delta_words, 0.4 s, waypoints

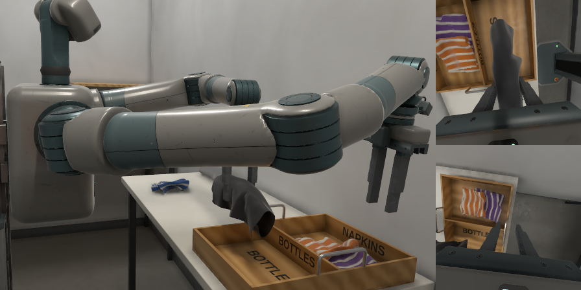R 347 237 831, -4 100 8, 40 9 -91, 42. L 65 293 1039, 0 100 1, -92 0 -40, 56. Base. Camera 445, 1 16 99, 100 -4 0

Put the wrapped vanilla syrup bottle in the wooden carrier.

R right 0 L right 21 down 9 near 61 tipaway 0 close 10 B500500500
